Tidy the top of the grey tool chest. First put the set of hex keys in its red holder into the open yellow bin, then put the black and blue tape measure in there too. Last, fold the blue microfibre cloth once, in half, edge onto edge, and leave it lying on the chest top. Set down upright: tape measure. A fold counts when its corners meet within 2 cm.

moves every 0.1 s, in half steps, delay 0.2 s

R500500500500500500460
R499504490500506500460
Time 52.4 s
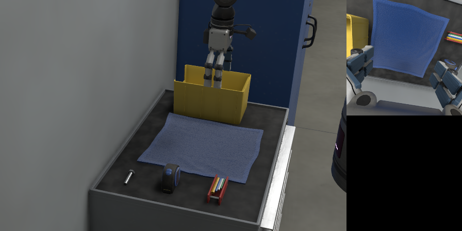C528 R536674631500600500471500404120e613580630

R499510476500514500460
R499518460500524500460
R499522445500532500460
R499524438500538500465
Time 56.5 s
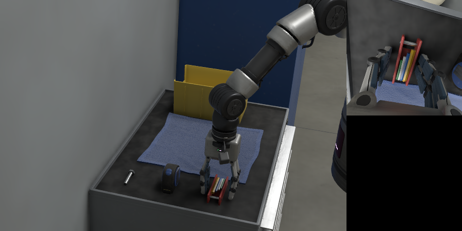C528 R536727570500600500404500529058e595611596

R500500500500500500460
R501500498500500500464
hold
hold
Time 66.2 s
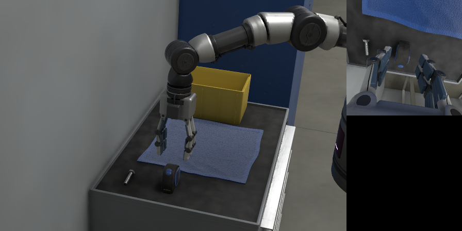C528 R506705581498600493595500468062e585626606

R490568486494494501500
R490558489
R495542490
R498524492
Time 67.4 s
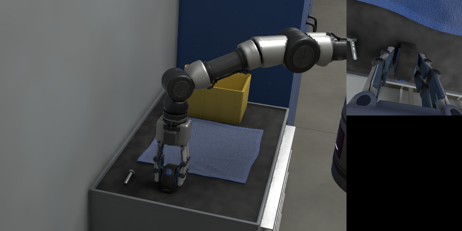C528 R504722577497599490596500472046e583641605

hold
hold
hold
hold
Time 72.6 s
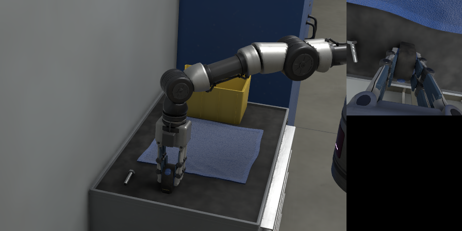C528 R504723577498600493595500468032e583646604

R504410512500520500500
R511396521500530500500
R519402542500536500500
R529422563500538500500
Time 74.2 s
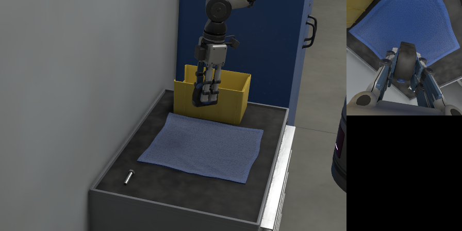C528 R530686636493600497534500406032e606586632

R547486602501536498500
R548492605500536500500
R546500604500536500500
R546506604501536498500
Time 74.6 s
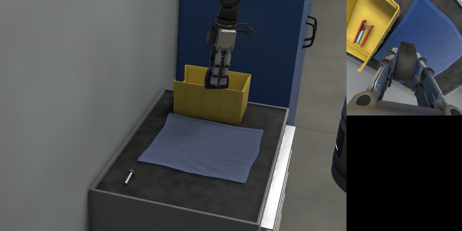C528 R540683658493600499509500400032e614580640

R546514601501534498500
R543516595500532500500
R535516576500526500500
R526512554503520499500
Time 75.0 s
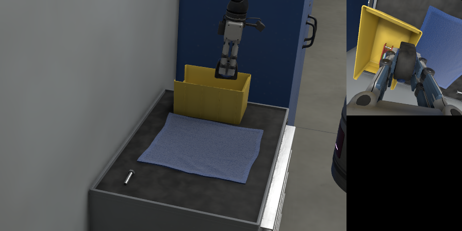C528 R549684679493600500484499401032e619579649

R512506526503510499500
hold
hold
hold
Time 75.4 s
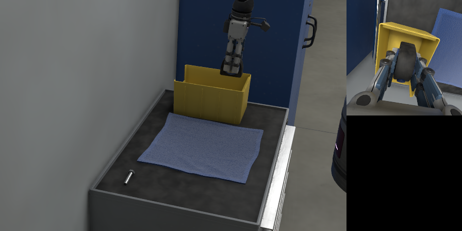C528 R554687689493600502472500404032e620579655

hold
hold
R498498499
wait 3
R500522500
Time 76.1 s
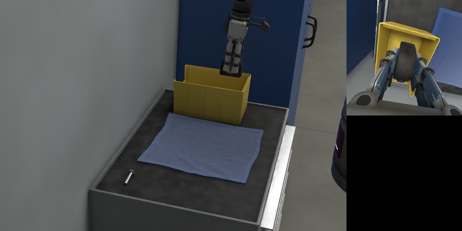C528 R554687689493600502472500404032e620580655

R500548500
R500576500
R500590500
R503598499
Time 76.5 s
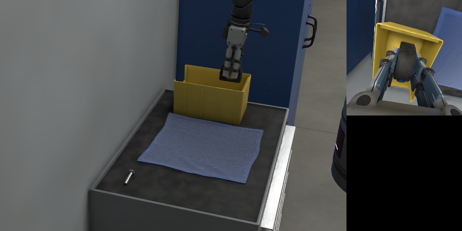C528 R553694689493600502472500404032e618581656

R501594498
R500576500
R500554500
R501534498
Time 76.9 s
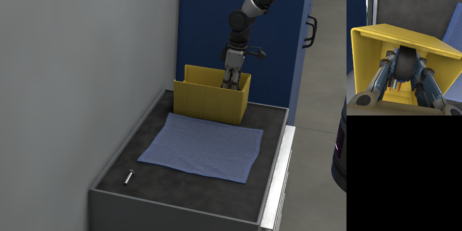C528 R554714689493600502472500404032e610590660

R501526498500500500516
R500514500
hold
hold
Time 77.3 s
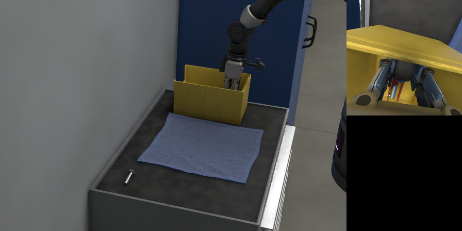C528 R554722688493600502472500404033e606595662

hold
hold
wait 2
R500474500
R500444500
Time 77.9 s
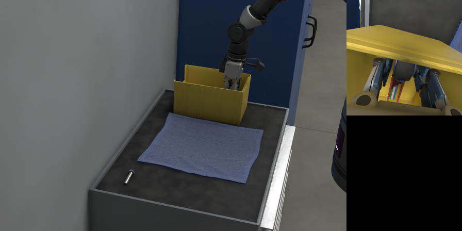C528 R554721689493600502472500404048e606596662

R500412500
R501396498
R500386493
R499394478500500500484
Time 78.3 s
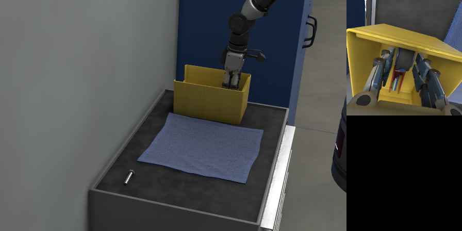C528 R554711689493600502472500404048e610590660

R498428442
R498470409499500497500
R497504387498502496500
R496520385498502496500
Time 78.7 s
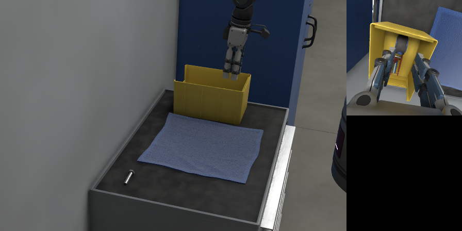C528 R554690683492600502472500404041e619579652

R498526386
R498528386
R495526386498500499500
R496528385498502496500
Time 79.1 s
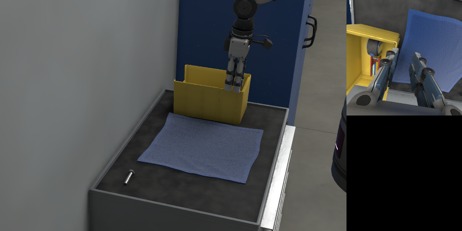C528 R553693660495600502471500404032e618577642

R496528385
R497526387
R498526386498500499500
R498526386
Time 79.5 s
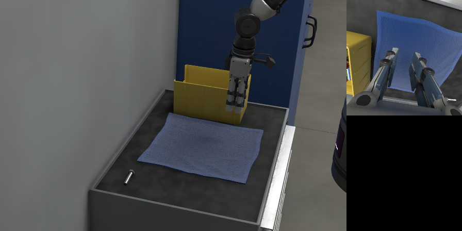C528 R552699636497600502470501405032e615579632

R495526386497502498500
R495526386
R498528386
R497532390498500499500
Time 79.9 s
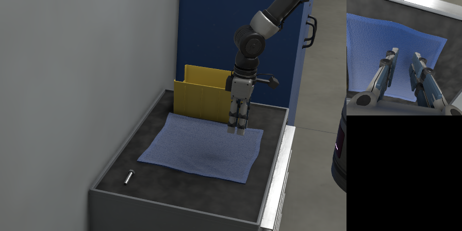C528 R552704612498600502470501405032e611582620

R496550404497502498500
R495568424497502498500
R497570456
R500558481498500499500
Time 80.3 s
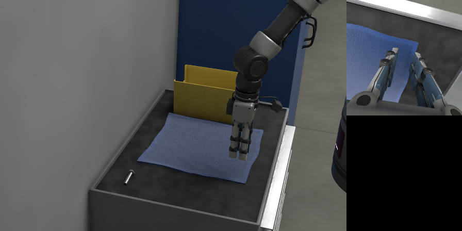C528 R551711589499600501469501405032e607589608

R499532497
hold
hold
hold
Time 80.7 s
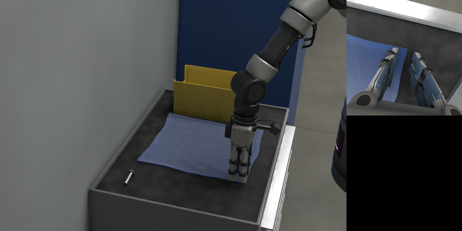C528 R551723583500600500469500405032e601597603

hold
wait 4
R501504503
R501508503
R502512504
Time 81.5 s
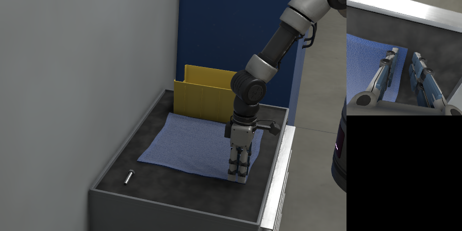C528 R551723583500600500469500405032e601597603

R502512501
R502512501500502500500
R502510501
R500510500
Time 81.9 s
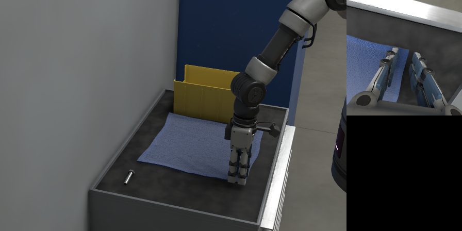C528 R551725584500600500469500405032e601598603

R500512500
R500514500
R500500500
hold
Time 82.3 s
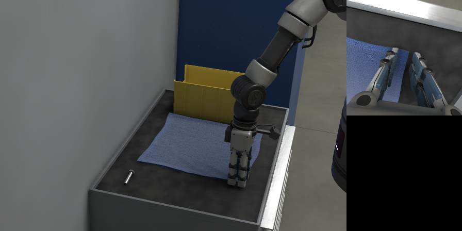C528 R551727584500600500468500405032e600599603

hold
hold
hold
hold
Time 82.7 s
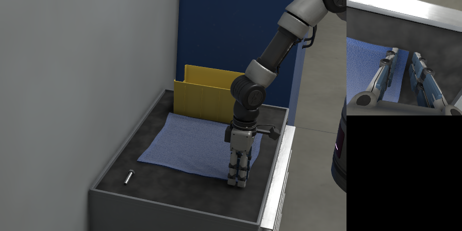C528 R551727584500600500468500405032e600599603

R502504504500500500490
R503504507500500500480
R504504509
R504506509500500500475
R504506509
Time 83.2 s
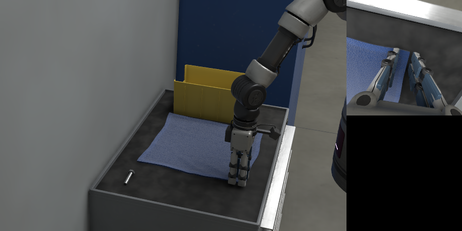C528 R552727585500600500468500405025e600599603

R504504509
hold
hold
hold
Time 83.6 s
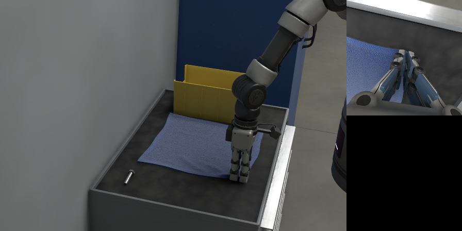C528 R552727587500600500468500405004e600598604

R503478511497500501500
R507452523494500501500
R513426543492500502500
R520418559489500503500
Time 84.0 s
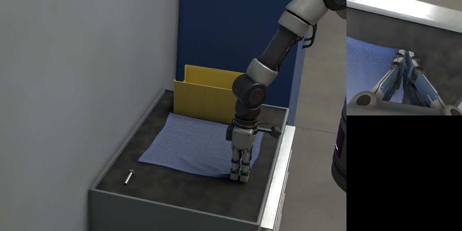C528 R553726588500600500468500405004e601597605

R524422576485500505500
R529436586482498506500
R531450594481498505500
R532464600481500505500
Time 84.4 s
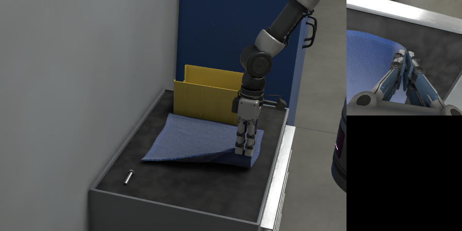C528 R556710599497600491468491406004e610583616

R533480603480500506500
R535494604480498506500
R535510604480498506500
R533526603480498506500
